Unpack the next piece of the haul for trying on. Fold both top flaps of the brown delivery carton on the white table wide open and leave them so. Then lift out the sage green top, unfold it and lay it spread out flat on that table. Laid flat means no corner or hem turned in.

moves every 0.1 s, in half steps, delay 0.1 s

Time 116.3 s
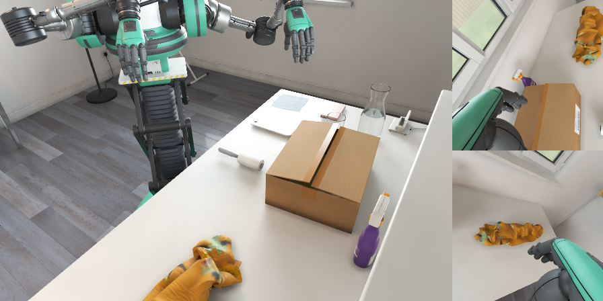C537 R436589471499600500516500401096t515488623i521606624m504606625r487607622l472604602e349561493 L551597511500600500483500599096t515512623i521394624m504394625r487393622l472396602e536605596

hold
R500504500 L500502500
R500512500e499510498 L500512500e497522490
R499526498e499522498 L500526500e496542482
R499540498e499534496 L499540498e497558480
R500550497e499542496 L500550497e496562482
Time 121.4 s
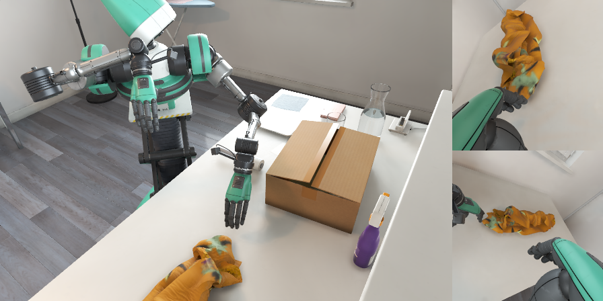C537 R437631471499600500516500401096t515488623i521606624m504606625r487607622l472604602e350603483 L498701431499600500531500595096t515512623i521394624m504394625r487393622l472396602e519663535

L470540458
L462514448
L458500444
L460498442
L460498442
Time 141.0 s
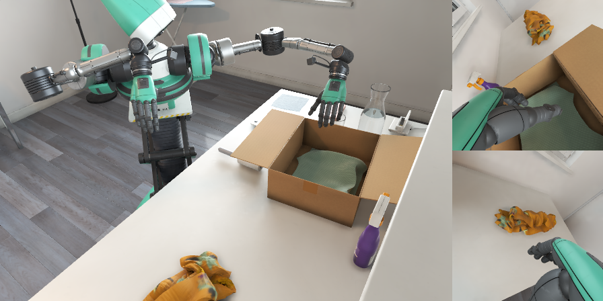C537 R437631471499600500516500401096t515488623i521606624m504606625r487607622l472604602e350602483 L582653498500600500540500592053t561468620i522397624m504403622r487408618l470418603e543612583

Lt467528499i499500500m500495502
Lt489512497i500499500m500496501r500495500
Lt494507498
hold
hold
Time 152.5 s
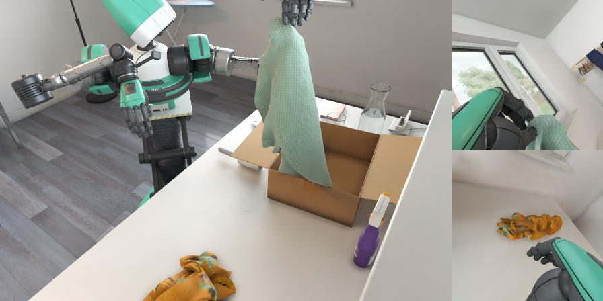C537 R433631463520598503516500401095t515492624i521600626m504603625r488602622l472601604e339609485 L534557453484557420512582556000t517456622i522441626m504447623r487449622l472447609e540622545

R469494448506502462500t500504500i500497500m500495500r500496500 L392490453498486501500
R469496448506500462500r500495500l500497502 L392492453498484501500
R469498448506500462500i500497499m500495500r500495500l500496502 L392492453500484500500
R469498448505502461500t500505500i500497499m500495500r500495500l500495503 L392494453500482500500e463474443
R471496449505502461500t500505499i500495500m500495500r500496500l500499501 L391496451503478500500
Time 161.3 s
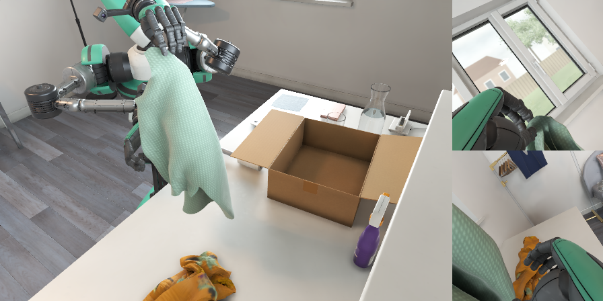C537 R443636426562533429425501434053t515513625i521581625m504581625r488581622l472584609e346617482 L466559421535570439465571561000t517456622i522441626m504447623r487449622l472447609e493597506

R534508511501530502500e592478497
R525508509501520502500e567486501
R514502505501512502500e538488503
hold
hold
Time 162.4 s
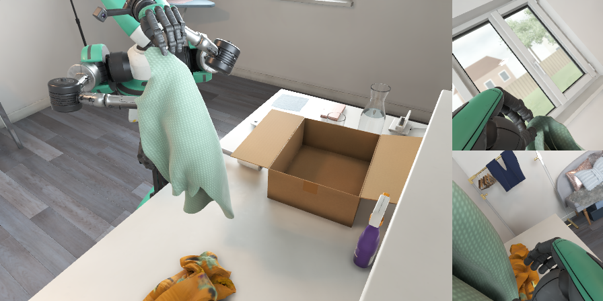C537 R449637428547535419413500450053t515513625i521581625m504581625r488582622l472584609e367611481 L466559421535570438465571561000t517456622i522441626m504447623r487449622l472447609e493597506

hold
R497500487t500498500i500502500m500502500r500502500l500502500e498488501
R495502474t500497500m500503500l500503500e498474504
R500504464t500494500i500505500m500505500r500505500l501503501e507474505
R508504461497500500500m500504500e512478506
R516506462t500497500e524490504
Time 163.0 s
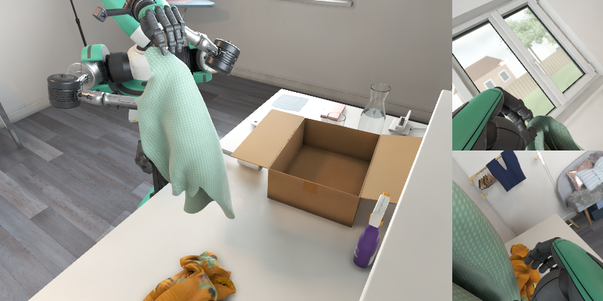C537 R448638423547534419413500450059t515510625i521584625m504584625r488584622l472587609e367607481 L466559421535570438465571561000t517456622i522441626m504447623r487449622l472447609e493596506

R522506463500500500500l500501500
R520506467
R515506473
R507502487
hold
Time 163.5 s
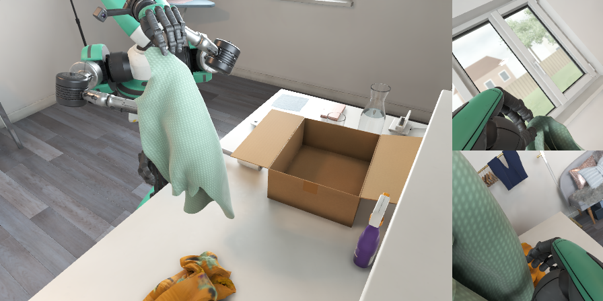C537 R453640414547534418413500450064t515507625i521586625m504586625r488587622l473589609e373608482 L466559421535570438465571561000t517456622i522441626m504447623r487449622l472447609e493597506

hold
Ri500499500r500496500l500497500
R500498500t501508500i500495500m500498500r500494500l500494500
Rt500502500i500497500r500498500l500501500
Rt500505500i500497500m500498500r500497500l500498499
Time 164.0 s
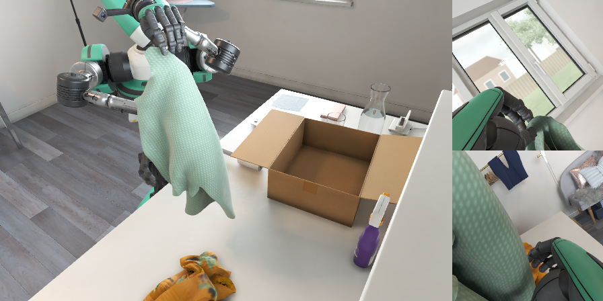C537 R453640413547534418413500450062t515508625i521585625m504586625r488584622l473585610e374608482 L466559421535570438465571561000t517456622i522441626m504447623r487449622l472447609e493597506

Rt500514499i500492500m500494500r500495500l500495499
Rt500502500i500498500m500499500r500498500l500497499
Rt500509499i500494500m500496500r500498500l500499500
Rt500497500i500499500m500499500
Rt500508499i500495500m500497500r500495500l500495500
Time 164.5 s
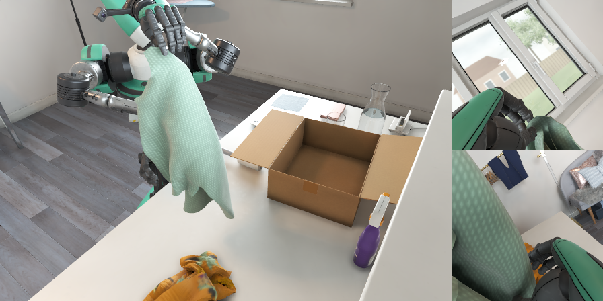C537 R453640413547534418413500450047t515518624i521579625m504582625r488580622l473582609e374608482 L466559421535570438465571561000t517456622i522441626m504447623r487449622l472447609e493597506

Rt500499500i500498500m500498500r500498500l500498500
Rm500495500r500497500l500497500
Rt500504500i500497500m500498500r500495500l500495500
Rt501513498i500493499m500497499
Rt500503500i500496500m500496500
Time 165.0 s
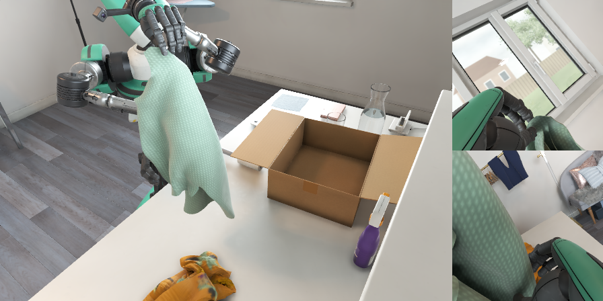C537 R453640413547534418413500450040t515520624i521574625m504576625r488575622l473577609e374608482 L466559421535570438465571561000t517456622i522441626m504447623r487449622l472447609e493597506

Rm500495500l500498500
Rr500499500
Rt500501501i500496500m500495500r500495500l500495500
Rm500495500
Rt500501500i500499500m500499500r500496500l500496500
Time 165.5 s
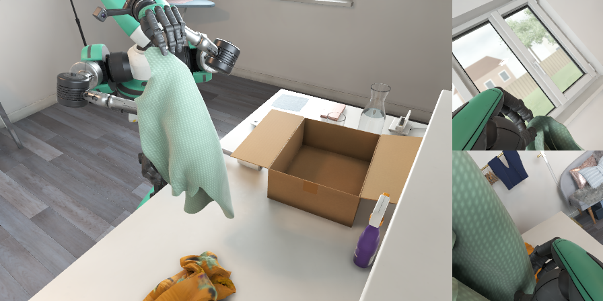C537 R453640413547534418413500450031t515524624i521569625m504571625r488570622l473572609e374608482 L466559421535570438465571561000t517456622i522441626m504447623r487449622l472447609e493597506

Rt501513497i500494499m500497499r500495500l500495500
Rt502523493i500488497m500494498r500495500l500495500
Rt503528489i500485495m500492497
Rt502520492i500489496m500493498r500497500l500497500
Ri499491497m500495499r500497500l500497500
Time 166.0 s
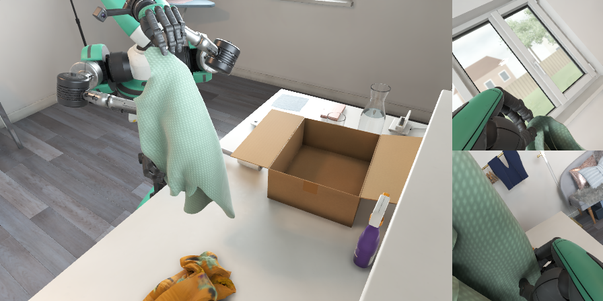C537 R453640413547534418413500450002t517544620i521558623m504563623r488562622l472564609e374608482 L466559421535570438465571561000t517456622i522441626m504447623r487449622l472447609e493597506

hold
Rt501513494i499489497m500495499r500498500l500498500
Rt502514493i500488496m500495499r500498500l500498500
Rt502515493i500487496m500495499r500497500l500497500
Rt502516493m500495499
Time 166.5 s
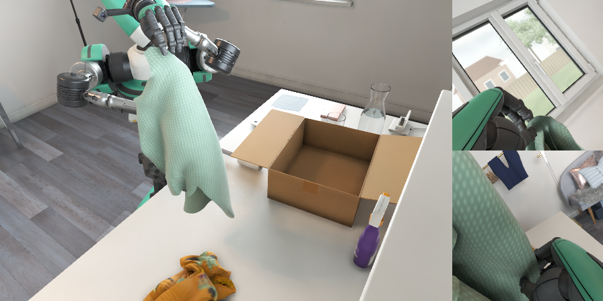C537 R453640413547534418413500450000t516544620i521559624m504559623r488559622l472561609e374608482 L466559421535570438465571561000t517456622i522441626m504447623r487449622l472447609e493597506

Ri499487496
Rt502517492i499486495m500494498r500498500l500498500
Rt502518492i499485495
Rr500498500l500498500
Rm501494498
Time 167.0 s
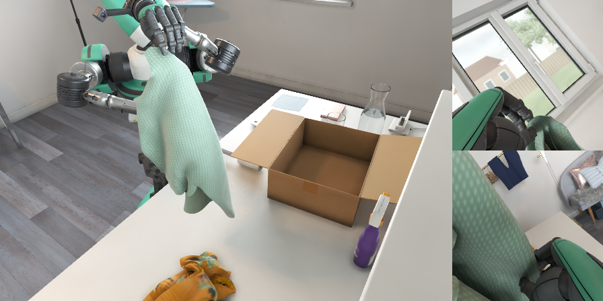C537 R453640413547534418413500450000t516544621i520559625m504558624r488555622l472557609e374608482 L466559421535570438465571561000t517456622i522441626m504447623r487449622l472447609e493597506

Rt502519491i500484494r500498500l500499500
Rm501493498l500499500
Rt502520491
hold
Ri499483493m500493497r500499500l500499500
Rt501521490m500492497
hold
Rl501499500
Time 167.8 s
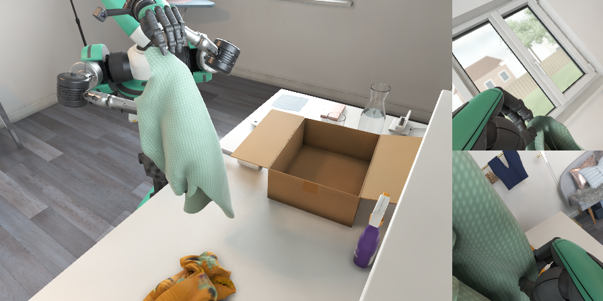C537 R453640413547534418413500450000t517544622i522559626m505558625r488553622l472555609e374608482 L466559421535570438465571561000t517456622i522441626m504447623r487449622l472447609e493597506

Ri497482493
hold
hold
Rr500499500
Rm500492496
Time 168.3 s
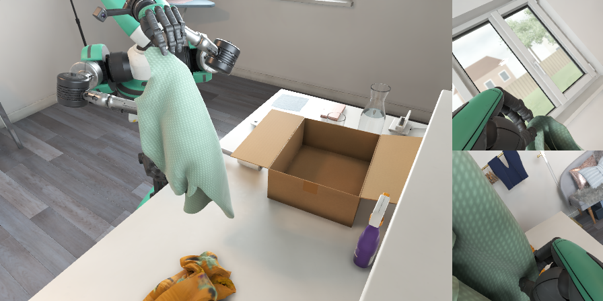C537 R453640413547534418413500450000t516544622i520559626m504557625r488552622l473554609e374608482 L466559421535570438465571561000t517456622i522441626m504447623r487449622l472447609e493597506

hold
hold
hold
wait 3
R491480495498494501500 L505506509500504500500
R480458488497486502500 L509514518499508498500
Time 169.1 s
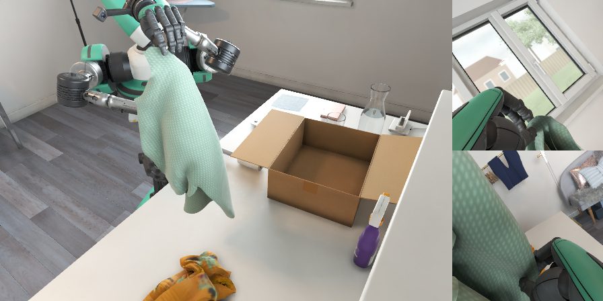C537 R453640413547534419413500450000t516544622i520559626m504557625r488551622l473554609e374608482 L466559421535570438465571561000t517456622i522441626m504447623r487449622l472447609e493597506

R468432479492478503500 L518524529497512500500
R463414476491472505500 L521530537497516500500
R458402469492470506500 L525534541497518500500
R457400468492470506500 L523536543496518498500
R455400469489468506500 L525536544496518498500
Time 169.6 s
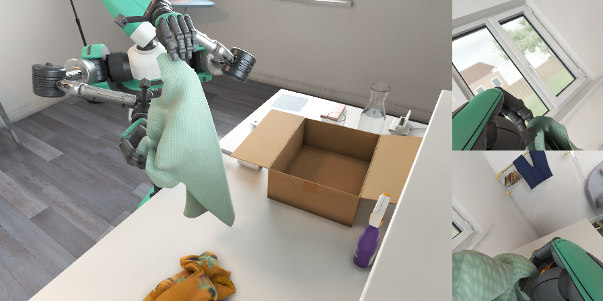C537 R446622408560532427424494435000t516544622i520559626m504557625r488551622l473554609e357599483 L470565428529569433473573563000t517456622i522441626m504447623r487449622l472447609e506605509

R455400469489468506500 L526536543497520500500
R455398469489468506500 L525536541497520500500
R458398472491470505500e447472529 L522538538497518500500
R469396483491476505500 L513548530496520498500
R485392497491486502500 L504558518496522498500e545546548
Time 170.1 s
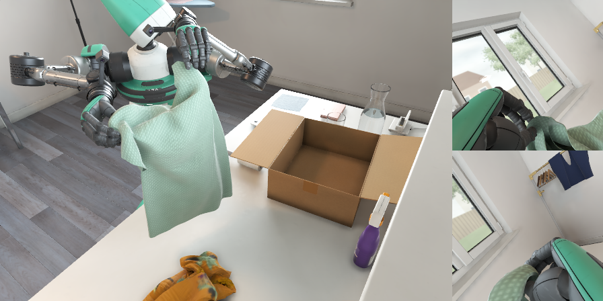C537 R435594400578530445448483416000t516544622i520559626m504557625r488551622l473554609e339593490 L476576439516565426485576563000t517456622i522441626m504447623r487449622l472447609e522618519

R507394515493498498500 L489572499496522498500e536550543
R525400531495510494500 L475582481494520499500e519552531
R537404544497518492500 L465588472493520501500e510554523
R541408546497520492500 L463586468493520501500
R541414546498520494500 L463584468494520499500
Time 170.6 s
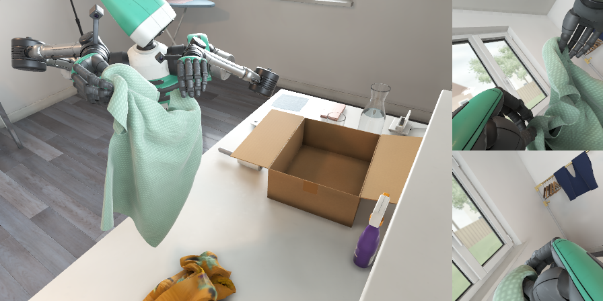C537 R439568406576525441444481420000t516544622i520559626m504557625r488551622l473554609e343583494 L471596436503561421498580561000t517456622i522441626m504447623r487449622l472447609e530631528

R536420543498518494500 L467574470496518501500
R527438535498514494500 L474558477496514501500
R517456522498510494500 L480540485497510500500
R509478511 L489520493t500487494i498512495m500499500r500496500l500496500
Lt499504500i499501498m500491501r500493500l499490500
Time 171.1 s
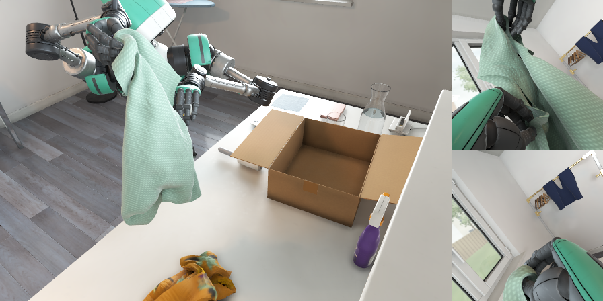C537 R446552414569521431433483428000t516544622i520559626m504557625r488551622l473554609e356574497 L463611430493558419505582558000t517456622i522441626m504447623r487449621l472447609e529641531

R498498501 Lt498516502i499493499m500487502r500488500l500487500
Lt499518502i499491500m500487502r501492500l500491500
L500498500t499515502m500493501r500491500l501492500
R500500500 Lt500506501i500497501r500494500
Lt500501500
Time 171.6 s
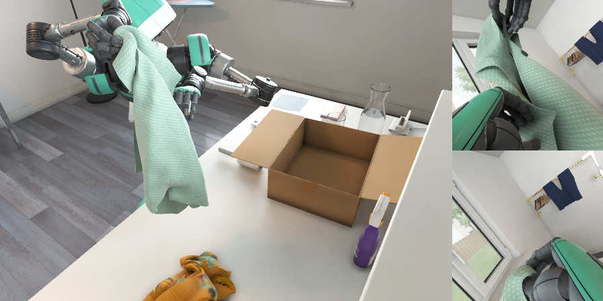C537 R446551414569520431433483428000t516544622i520559626m504557625r488551622l473554609e356574498 L463611430493558419505582558026t515474624i521433625m504433625r488435621l473432609e529642531

Lt500499500
hold
R501498502500502500500 L501500504t500502500i500498499m500497500r500497500l500498500
R501500502500508500500 L509508518496506501500t500503500i500497500l500497500
R502500503499516498500 L521518537494512502500t500502500
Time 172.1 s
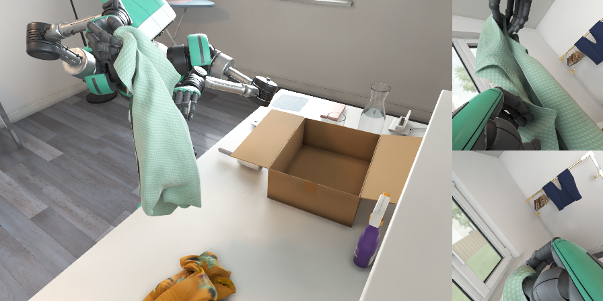C537 R446552414569520430432483428000t516544622i520559626m504557625r488551622l473554609e356574498 L463611430492558419506582557028t515475624i521432625m504431625r488431621l473429609e529642531

R504500505498524497500 L537530560491518507500t500506500i500493500m500494500r500494500l499494500e553498601
R507498505496530498500 L545536574490520513500t500502500i500498500m500498500r500497500l499498500
R505498503496528498500 L541534565494514522500t500507500i500494500m500494500r500493500l500494500
R502498503498520497500 L530528542501506530500
R498500501499512498500 L519520518503498536500i500496500
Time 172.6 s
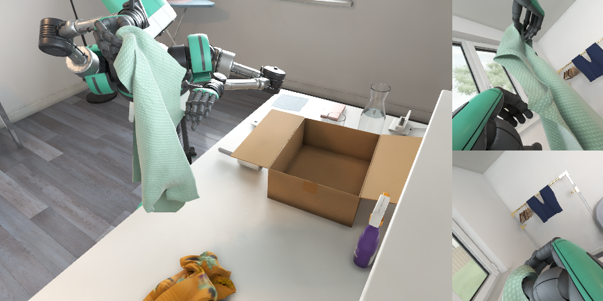C537 R447551415553517417418482445000t516544622i520559626m504557625r488551622l473554609e366572499 L472619445475550417502586551041t515481624i521425626m504425625r487424622l472422610e540642554

R496500498499508498500 L514514505507494538500
R499500498499506498500 L511510501507492538500
R501498502499506498500 L511510501508492537500
R502500503498506501500 L512512503508492537500
L512510503507492538500e488526504
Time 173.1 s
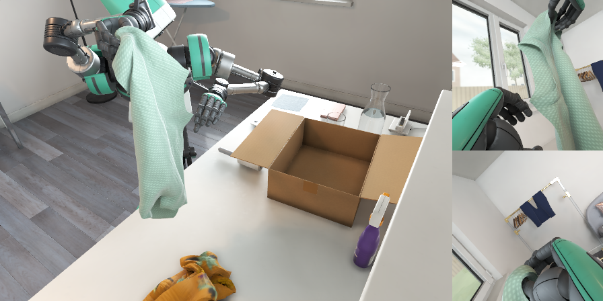C537 R446552414547516413415483451000t516544622i520559626m504557625r488551622l473554609e370572500 L475622446464545418472578555046t515484624i521422626m504423625r487422621l473420610e539648560

R500498500499504498500 L511510501507490538500e490526503
R498498501499506498500 L510510503507492538500e487528503
R500500500499506498500 L511512501507492535500e486530501
R501498502500506500500 L511512501507492535500e484530502
R501498502500504500500 L512512503508492537500e483530501
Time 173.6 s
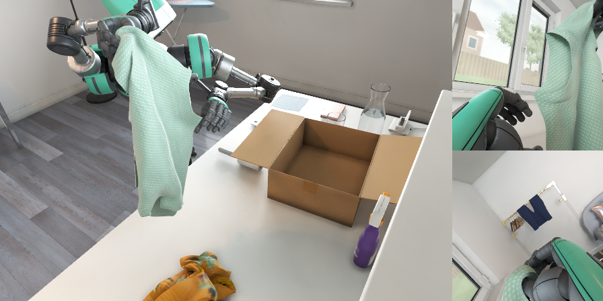C537 R446551414543515411413483455000t516544622i520559626m504557625r488551622l473554609e373572500 L478625447456537418444561557046t515484624i521422626m504423625r487422621l473420610e536655561

R500500503499504498500 L511510504507492538500e483530501
R501500502499506498500 L510512503507492538500e482532499
L510510503506492536500e479530499
R501500502498504501500 L510512503507492535500e480526500
R498500501498504501500 L510510503506492531500
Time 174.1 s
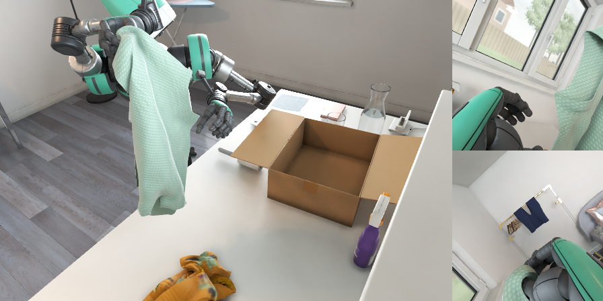C537 R446551414540514409411483458000t516544622i520559626m504557625r488551622l473554609e376572500 L481628447451526417424535555046t515484624i521422626m504423625r487422621l473420610e531663561

R498500501499504498500 L507506502506494523500
L504504502504496518500
R500500500500502500500
L500500500
R501498502
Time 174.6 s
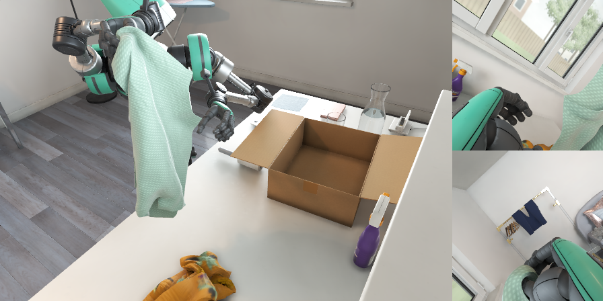C537 R446552414537514408410483461000t516544622i520559626m504557625r488551622l473554609e377572501 L482629448451521416418520553046t515484624i521422626m504423625r487422621l473420610e528667561

hold
hold
hold
hold
hold
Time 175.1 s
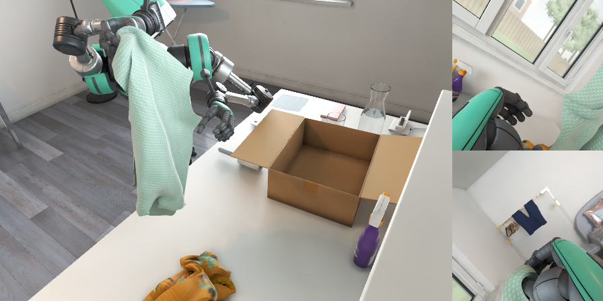C537 R446552414537514408410483461000t516544622i520559626m504557625r488551622l473554609e377572501 L482629447451521416418520553046t515484624i521422626m504423625r487422621l473420610e528667561

hold
hold
hold
hold
hold
L490506500504494499500t500501500i500499500m500499500r500499500l500499500
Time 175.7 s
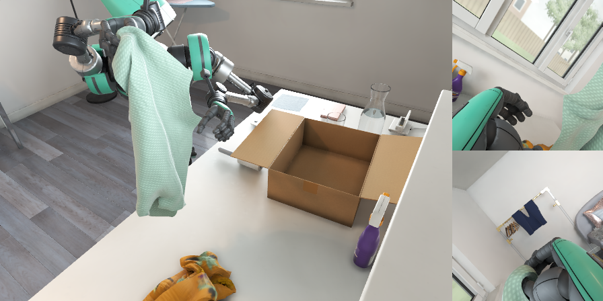C537 R446552414537514408410483461000t516544622i520559626m504557625r488551622l473554609e377572501 L482629447451521416418520553046t515484624i521422626m504423625r487422621l473420610e528667561

L477512500508486497500t500502500i500498500m500498500r500498500l500498500
L464520500512478493500t500503500i500497500m500497500r500497500l500497500
L456524496515474493500i500498500r500498500
L456522483513478495500t500502500i500498500m500498500r500498500l500498500e449520428
L463518468509484495500e457510435
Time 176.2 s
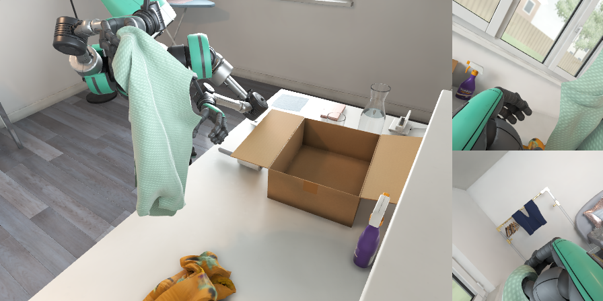C537 R446552414537514408410483461000t516544622i520559626m504557625r488551622l473554609e377572501 L477633447463529412412519543051t515486624i521420626m504420625r487419621l473417610e520672552

L472514458505492496500
L479512453
L485508455
L487506464
L494502479500500500500
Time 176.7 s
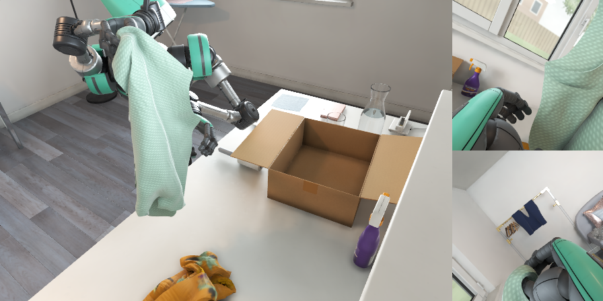C537 R446552414537514408410483461000t516544622i520559626m504557625r488551622l473554609e377572501 L470637437471534411409520537053t515487624i521419626m504419625r487418621l473416610e511674539

hold
L500500500
Lt500497500i500503500m500503500r500503500l500501500
Lt501496500i500502500m500501500r500504500l500504500
Lt501489499i500505500m500503500
Lt500498500i500501500m500501500
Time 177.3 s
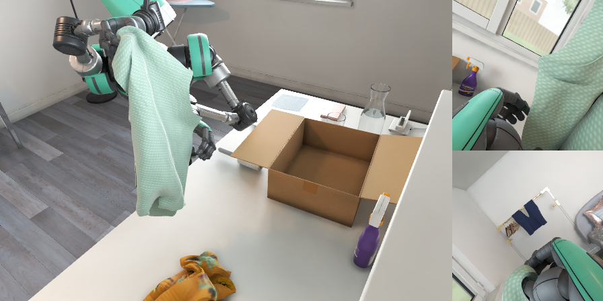C537 R446552414537514408410483461000t516544622i520559626m504557625r488551622l473554609e377572501 L469638434471534411409520537049t515485624i521421626m504421625r487420621l473418610e509674537

Lt500493499i500505499m500504499r500504500l500504500
Lt500501501i500503500m500502500r500502500l499500500
Lt500499500i500502500m500501500r500503500l500503500
Lt500490498i500506499m500503500
Lt500498500i500504500m500504500r500504500l500503500
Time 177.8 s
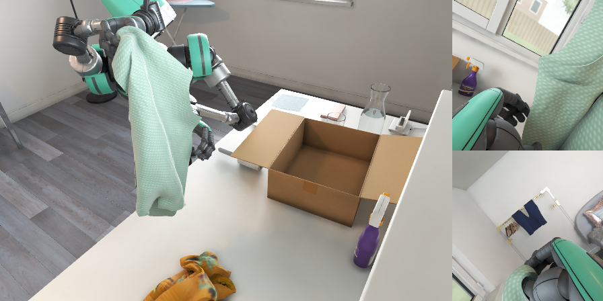C537 R446552414537514408410483461000t516544622i520559626m504557625r488551622l473554609e377572501 L469638434471534411409520537040t515480624i521425625m504424625r487424622l473422610e509674537

Lt500499500i500504500m500505500r500505500l500503500
Lm500504500l500503500
Lt500497500m501500500r500502500l500503500
Lt500500501m500501500l500501500
Lt500498500i500502500l500501500
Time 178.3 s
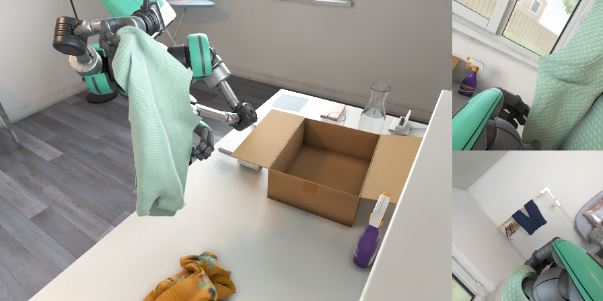C537 R446552414537514408410483461000t516544622i520559626m504557625r488551622l473554609e377572501 L469638434471534411409520537031t515476624i521430625m504429625r488430621l473426610e509674537

Lt500492498i500505499m500504499r500504500l500505500
Lt500497500i500503500m500504500l500504500
Lt500501500i500499500m500499500r500503500l500503500
Lt500494499i500503500m500501500
Lt500501501i500501501m500501501
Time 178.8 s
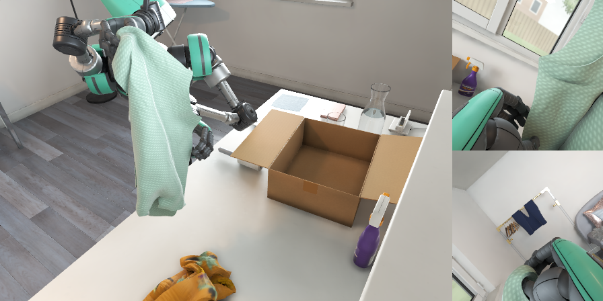C537 R446552414537514408410483461000t516544622i520559626m504557625r488551622l473554609e377572501 L469638434471534411409520537023t515471624i521434625m504432625r488433621l473431610e509674537

Lt500497500i500502500m500501500
Lt501491497i500505498m500504499r500504500l500504500
Lt500499500i500503500m500504500
hold
Lt499506502i500497501m500499501r500502500l500503500
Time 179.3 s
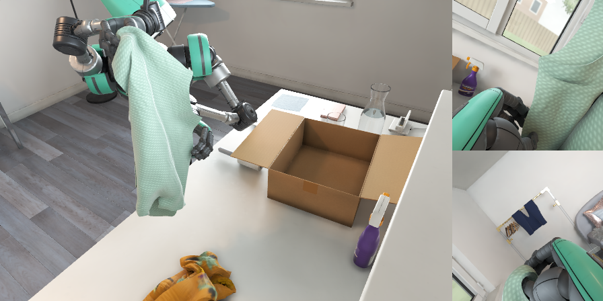C537 R446552414537514408410483461000t516544622i520559626m504557625r488551622l473554609e377572501 L469638434471534411409520537012t516464622i521438624m504435624r488437622l473434610e509674537

Lt501493498i500503499m500502499r500503500l500504500
Lt500500501i500501500m500502500r500499500l499500500
Lt500497499i500503499r500503500l500503500
Lt499503501i500500501
Lt500501500r500504500l500504500
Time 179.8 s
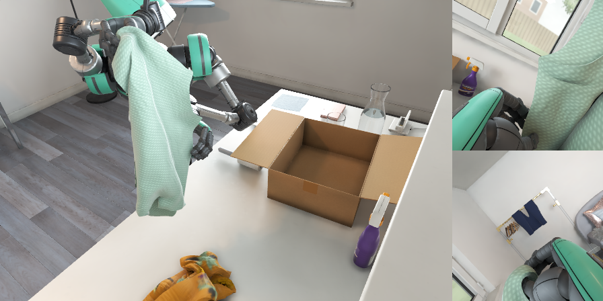C537 R446552414537514408410483461000t516544622i520559626m504557625r488551622l473554609e377572501 L469638434471534411409520537013t515466624i521439625m504437625r488438622l472437610e509674537

Lt501490497i500504499m500503499
Lt500500501i500502500m500502500r500499500l500500499
Lt500498500i500503499m500501500r500502500l500502500
Lt501491497i500507498m500503499r500503500l500502500
Lt500501500i500499500m500500501r500501500l499500500
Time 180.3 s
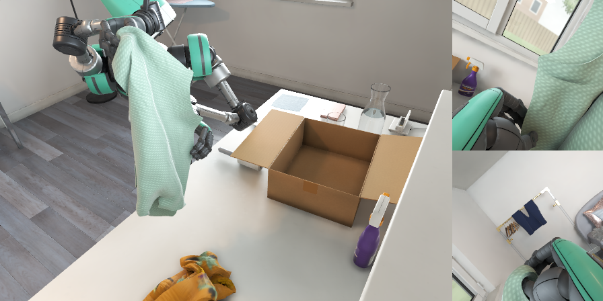C537 R446552414537514408410483461000t516544622i520559626m504557625r488551622l473554609e377572501 L469638434471534411409520537008t515464624i521442625m504440625r488442622l473441609e509674537

Lt500495499i500502500m500502500r500502500l500502500
Lt501487495i499507498m500504499
Lt503476489i499513495m500507497r500502500
Lt503477489i499514494m500507497r500502500l500502500
hold
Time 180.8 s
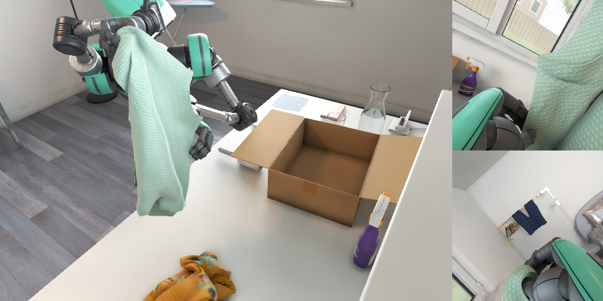C537 R446552414537514408410483461000t516544622i520559626m504557625r488551622l473554609e377572501 L469638434471534411409520537000t515458622i521444625m504443624r487445622l473443609e509674537

Lr500502500
Li499515494l500501500
Lm501505498l500501500
Lt503478489
hold
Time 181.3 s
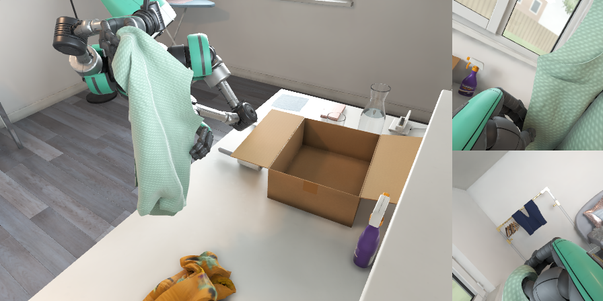C537 R446552414537514408410483461000t516544622i520559626m504557625r488551622l473554609e377572501 L469638434471534411409520537000t515456622i521443625m504445624r487447622l473445609e509674537

hold
hold
hold
hold
Li500516494
